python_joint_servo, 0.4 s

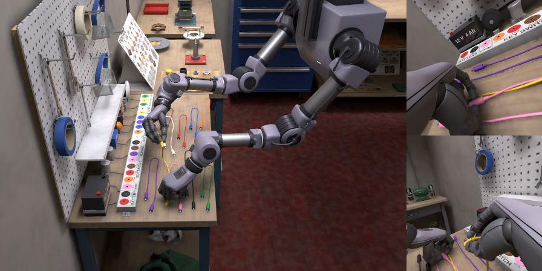R joints 41 -12 63 51 -64 -14, 667 52 138, -11 77 -63, 89 36 29, 3, tips 16 38 124, 21 57 125, 5 56 125, -12 43 56, -28 40 51. L joints 28 -8 67 -18 -52 17, 663 217 1, 11 0 -99, -98 -18 -11, 1, tips 16 -35 109, 22 -57 110, 5 -44 74, -11 -40 66, -27 -38 59. Torso joints 523. Base. Camera 842 1298 1000, -21 -80 -56, -97 26 0
right.servo_j([0.708, -0.216, 1.092, 0.882, -1.121, -0.240])
right.gripper.move(0.003)
right.move_thumb(0.016, 0.038, 0.124)
right.move_index(0.021, 0.057, 0.125)
right.move_middle(0.005, 0.056, 0.125)
right.move_ring(-0.012, 0.043, 0.056)
right.move_little(-0.028, 0.040, 0.051)
left.servo_j([0.481, -0.143, 1.163, -0.307, -0.912, 0.296])
left.gripper.move(0.001)
left.move_thumb(0.016, -0.035, 0.109)
left.move_index(0.022, -0.057, 0.110)
left.move_middle(0.005, -0.044, 0.074)
left.move_ring(-0.011, -0.040, 0.066)
left.move_little(-0.027, -0.038, 0.059)
torso.move(0.523)
base.move(0.000, 0.000, 0.000)

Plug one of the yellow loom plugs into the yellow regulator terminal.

right.gripper.move(0.000)
right.move_thumb(0.019, 0.057, 0.117)
right.move_index(0.020, 0.045, 0.120)
right.move_middle(0.005, 0.047, 0.120)
right.move_little(-0.027, 0.040, 0.051)
left.servo_j([0.483, -0.144, 1.181, -0.304, -0.931, 0.290])
left.gripper.move(0.000)
left.move_thumb(0.017, -0.041, 0.106)
left.move_index(0.022, -0.050, 0.107)
left.move_middle(0.005, -0.044, 0.070)
left.move_ring(-0.011, -0.040, 0.062)
left.move_little(-0.027, -0.038, 0.056)
